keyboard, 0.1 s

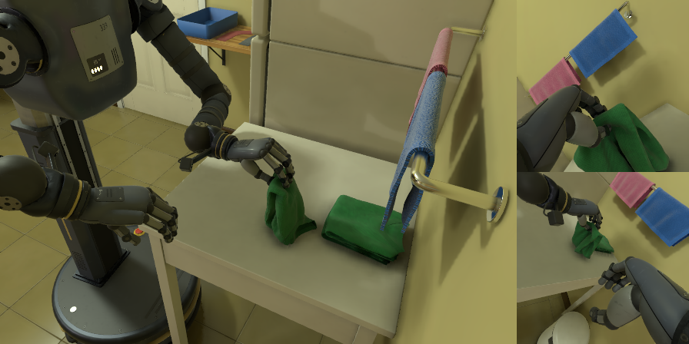R -170 470 427, 25 96 9, 91 -26 32, 41, tips 15 19 124, 21 75 125, 4 75 125, -12 76 121, -27 77 109. L 69 491 596, 70 62 -35, -56 78 28, 5, tips 15 -39 123, 22 -58 125, 4 -59 125, -13 -54 122, -27 -55 109. Base. Camera 1422, 2 61 79, 100 -4 0

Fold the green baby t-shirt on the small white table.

L> a7 f8 w4 x5
